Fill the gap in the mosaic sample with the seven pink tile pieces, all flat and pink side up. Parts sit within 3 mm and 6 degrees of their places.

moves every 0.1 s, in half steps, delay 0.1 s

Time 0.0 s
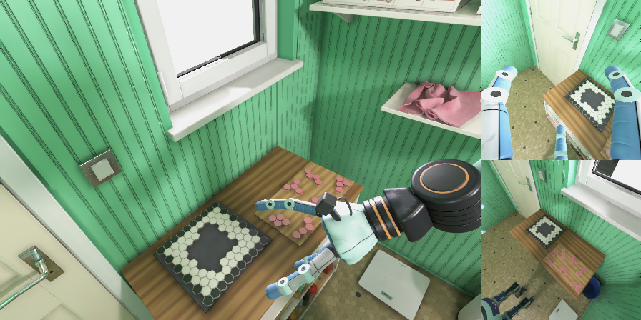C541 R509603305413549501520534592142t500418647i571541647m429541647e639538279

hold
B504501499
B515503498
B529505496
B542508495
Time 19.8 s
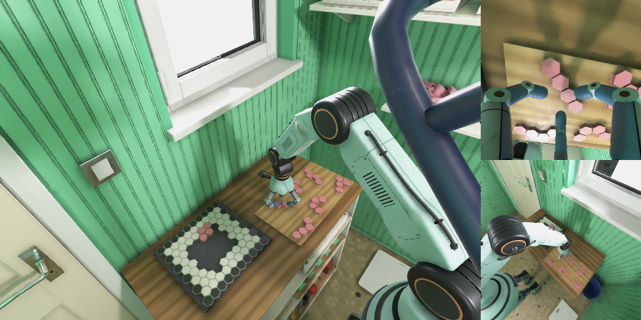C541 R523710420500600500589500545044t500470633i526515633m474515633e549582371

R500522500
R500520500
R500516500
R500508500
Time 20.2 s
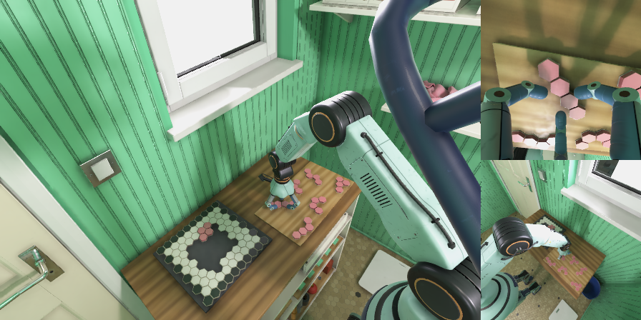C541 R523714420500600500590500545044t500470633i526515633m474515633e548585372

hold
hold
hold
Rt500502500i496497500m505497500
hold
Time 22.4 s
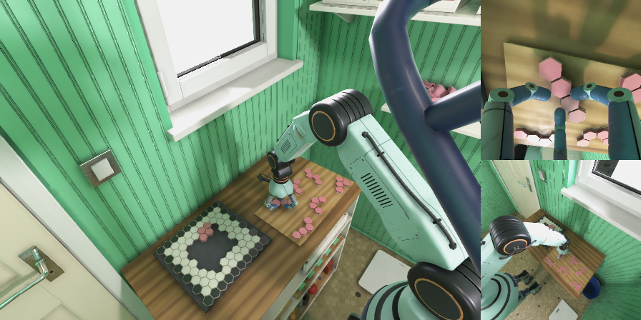C541 R520710417500600500587500549032t500475632i522512633m480510632e546580368

R428478437500464500500t500502500
R427490434500464500500
R429496435497466501500
R430498438497466501500m507500497
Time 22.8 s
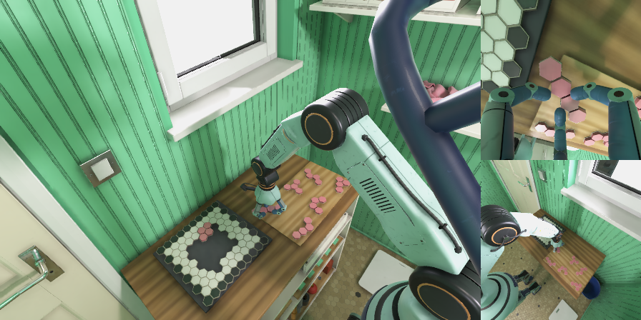C541 R505705403500600501571499571032t500475632i522512633m480510632e539577359

R428500437500464500500
R426500433500464500500
R427500434499464502500
R429500435499464502500
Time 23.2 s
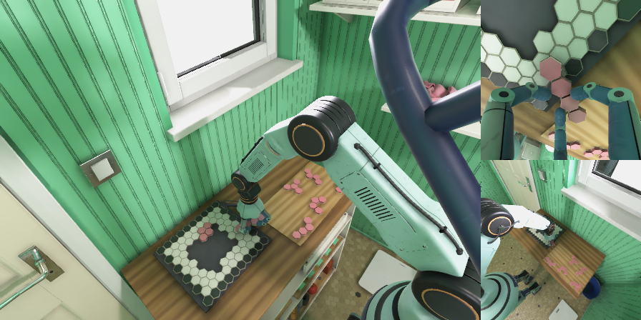C541 R489705388501600500550499587032t500475632i522512633m480510632e531578351

R427502434499464502500t500501499i493498496m506501498
R430504438500466500500t500500499i494498497m505501499
R445512449500472500500
R458520462499480502500i493498496m505500498
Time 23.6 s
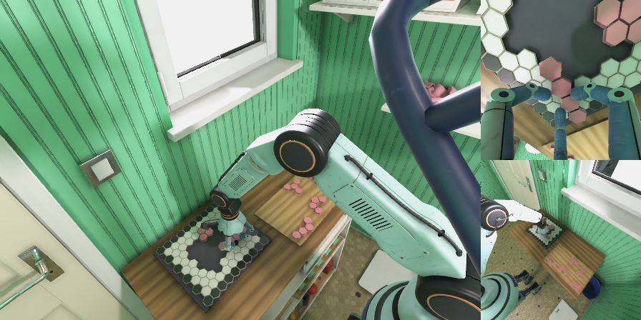C541 R474706374501600501525499597033t500475632i522512633m480511633e523581344

R476520480499488502500
R491516491t500500501
R497508496
hold
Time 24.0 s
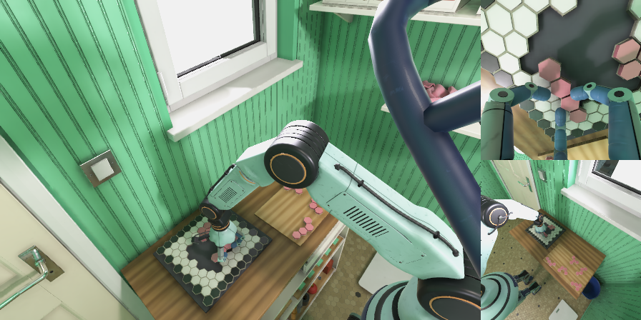C541 R469710370500600501517499598033t500474632i522512632m480511633e520584343

R500500500t500502498i495498498m504498497
Rt500502498
hold
hold
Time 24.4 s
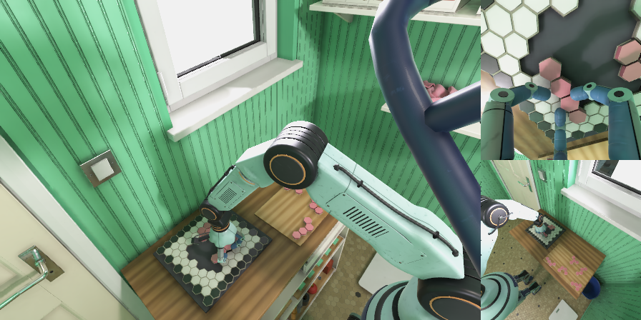C541 R469710370500600500517500598032t500475632i522512633m480510632e520584343

R500502500496500498500
R500502500494502499500m505500498
R499502502494504499500t500501500i494497497
R500504500
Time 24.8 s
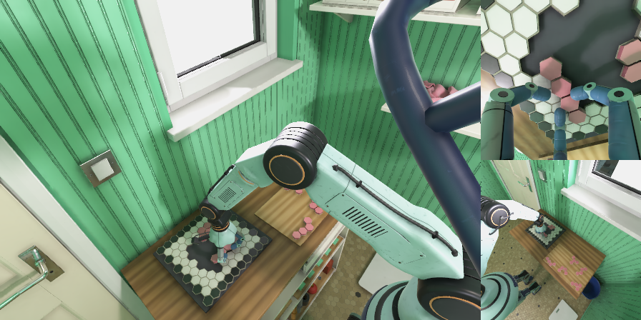C541 R469711370500600497519502598032t500475632i522512633m480510632e520585344

R500510500498502499500
R500514500m504500499
R500512500
R500508500
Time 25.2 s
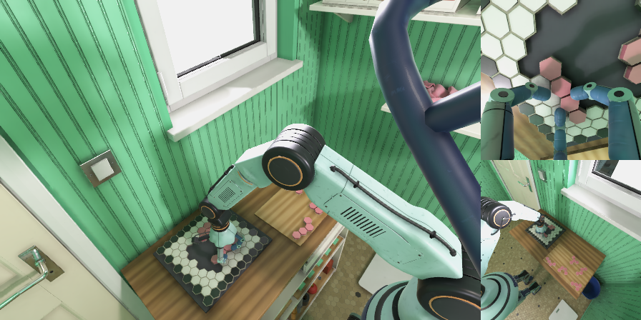C541 R469713370501600496520504598032t500475632i522512633m480510632e519587345

Rm504501499
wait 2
Ri497499499m502500500
Rt500499500i499500500m500499500
Rt500498500i502501500m498501500
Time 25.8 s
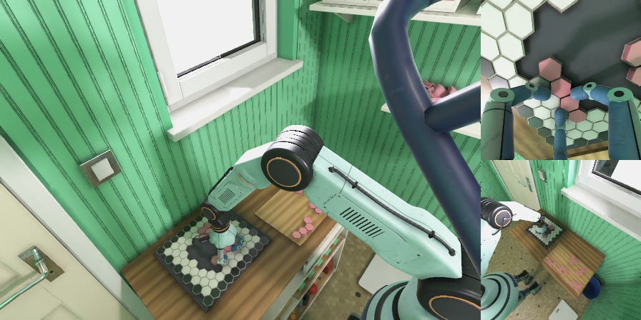C541 R469714370501600496520504598032t500475632i522512633m480510633e519587345

Rt500495500i504502500m496502500
Ri505503500m495503500
hold
Rm497502500
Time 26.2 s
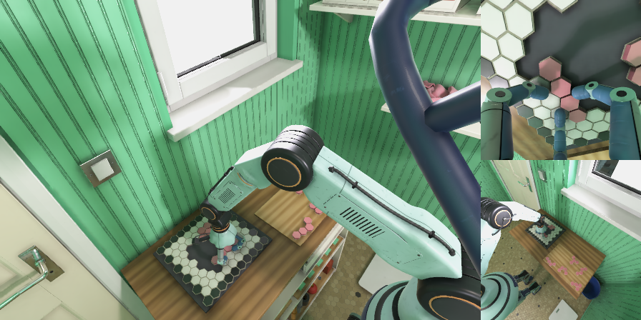C541 R469714370501600496520504598041t500470632i526514633m476512632e519587345

hold
hold
hold
R508484502500498500500t500503500i496499499m502501500
R522468506
